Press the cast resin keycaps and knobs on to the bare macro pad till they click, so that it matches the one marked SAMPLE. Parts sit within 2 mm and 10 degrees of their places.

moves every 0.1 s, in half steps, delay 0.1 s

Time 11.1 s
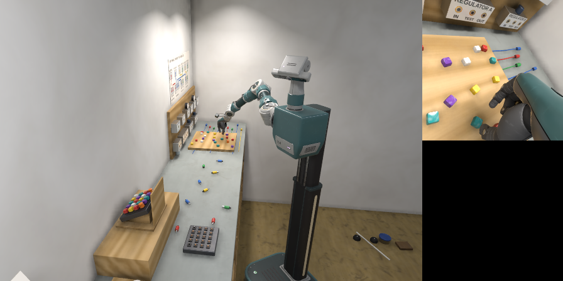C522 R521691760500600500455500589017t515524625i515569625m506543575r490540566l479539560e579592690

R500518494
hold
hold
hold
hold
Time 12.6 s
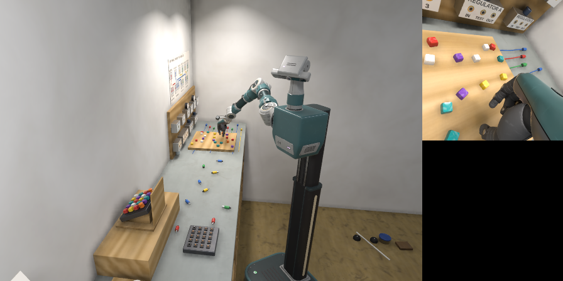C522 R520691753500600500450500587017t515524625i515569625m506543575r490540566l479539560e579590689

R490512426500482500500
R494518456500488500500
R497514482
R500504492
hold
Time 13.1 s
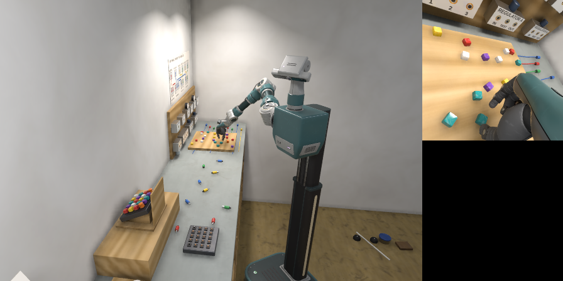C522 R519694740500600500440500580017t515524625i515569625m506543575r490540566l479539560e587590689

hold
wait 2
R499500498
R500500500
hold
hold
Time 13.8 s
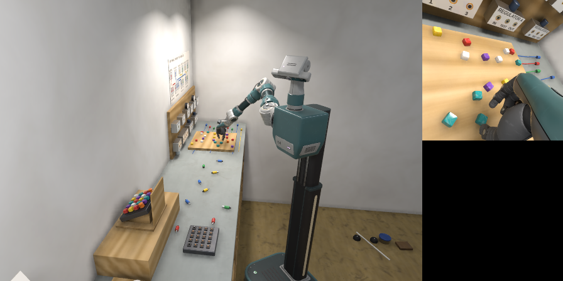C522 R519694740500600500440500580017t515524625i515569625m506543575r490540566l479539560e586590689

hold
R501514496
R501528496
R501530496
R501522496
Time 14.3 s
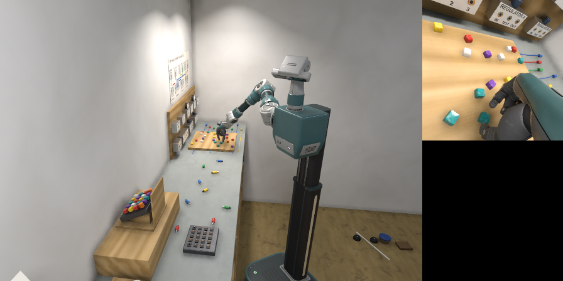C522 R519698740500600500440500580017t515524625i515569625m506543575r490540566l479539560e586592689

R501516496
R501512496
R499508498
R499504498
hold
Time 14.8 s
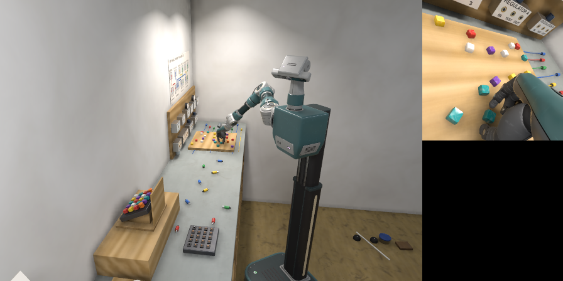C522 R519702741500600500440500580017t515524625i515569625m506543575r490540566l479539560e586596690

hold
R501502496
R501504496
R499504496
hold
R499500496
hold
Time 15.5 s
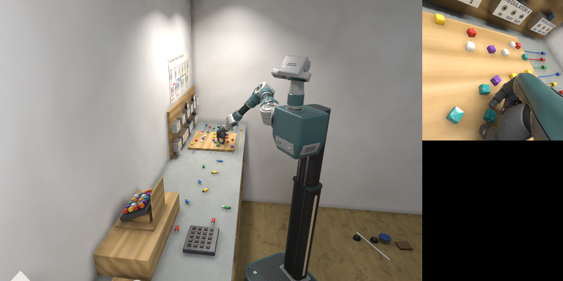C522 R519703741500600500440500580016t515524625i515569625m506543575r490540566l479539560e586597690

hold
hold
R499502496t500501500
R499506496
Ri499501501
hold
Rt501501500
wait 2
R502502499i500502500
R502498501
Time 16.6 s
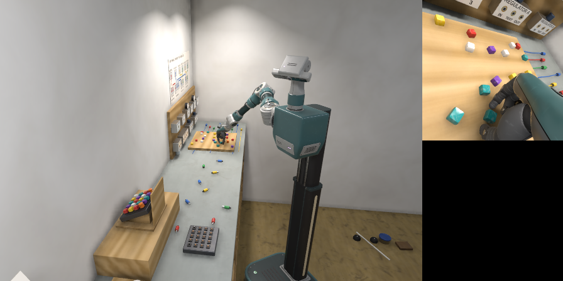C522 R519702741500600500440499580016t515524625i515568625m506543575r490540566l479539560e586597690

R501498502i500503500
R502498499500502500500
hold
R501498496i500501500
Ri500499500
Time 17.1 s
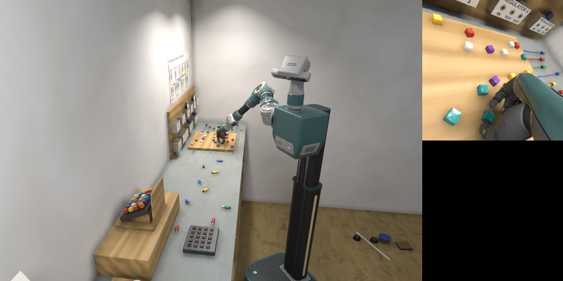C522 R519702741500600500441500581016t515525625i515570625m506543575r490540566l479539560e585596690

hold
Rt500499500
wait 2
Rt500505500i500495500
hold
Rt500505500i500495500
Rt500505500i500495500
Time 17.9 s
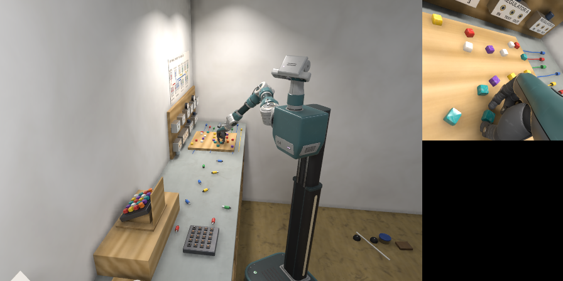C522 R519702741500600500441500581010t515529625i515565626m506543575r490540566l479539560e585596690

Ri500495500
Rt499505500i500494500
Rt500503499i501496499
Rt501509497i502491497m500500498r500500498l500500499
Rt502515494i503485494m500500497r500500497l501500497
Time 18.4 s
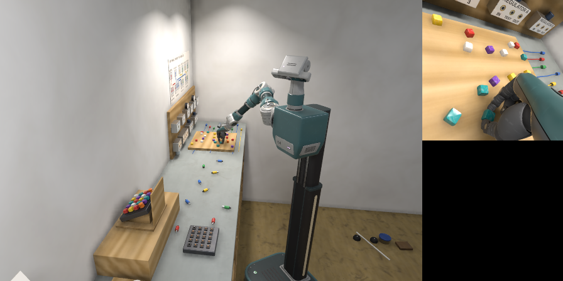C522 R519702741500600500441500581005t515532625i516561626m506543575r490540566l479539560e585596690

Rt502518494i503484494m500500497
R498496494i502484494m500500497r500500497l501501497
R498488494m500500497r500500497
R501478496m500500497r500500497l500500498
R501468498m500500497r500500497l500500498
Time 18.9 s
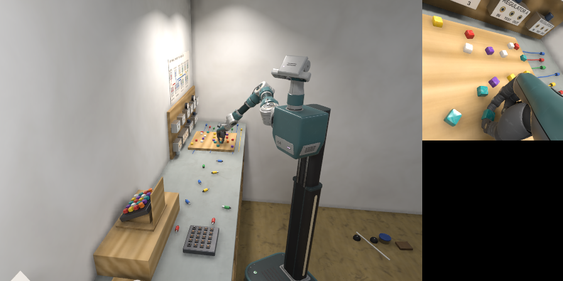C522 R519701741500600500441500581004t515533624i516560625m506544570r490540561l479540555e585596690

R501470496
R501484496m500500497r500501497l500501498
hold
Rm500500497l500501498
Rm500500497r499501498
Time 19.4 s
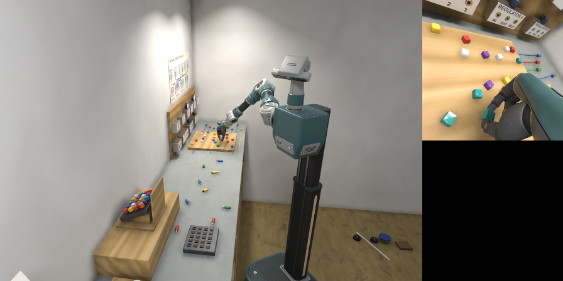C522 R519696741500600500441500581004t515533624i516560625m506544566r491541558l479541553e586591689

hold
R500496494500498500500
R497480490500494500500m500501499r500502499l500501499
R495462481500490500500
R487448454500482500500
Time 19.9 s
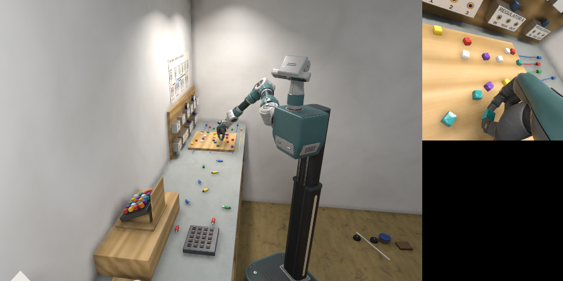C522 R519694741500600500439500579004t515533624i516560625m506544563r490543556l478542551e586590689

R479442425500476500500
R473450404500472500500
R469464396500470500500
R468480393500470500500
R468490391498472501500
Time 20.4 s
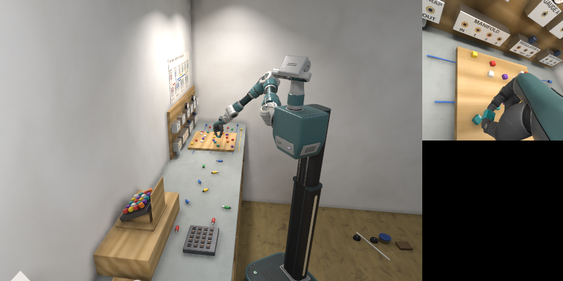C522 R513682720500600501422499563004t515533624i516560625m506545563r490543555l478542551e591580685

R468496386498472501500
R469498388500470500500
R471498388500470500500
R471498388500470500500
R473500387498472501500
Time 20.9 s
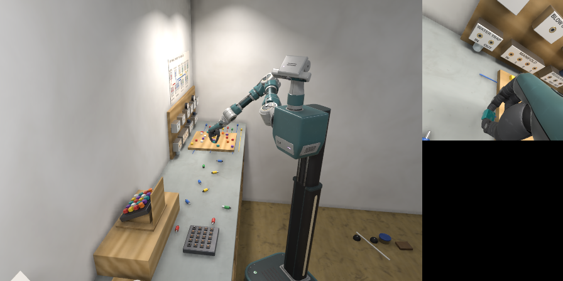C522 R504681691500600501409499541004t515533624i516560625m506545563r490543555l478542551e593582686

R473500387498472501500
R473500387500472500500
R475500387500470500500
R477500388500470500500e453526509
R477500388500470500500e446526509
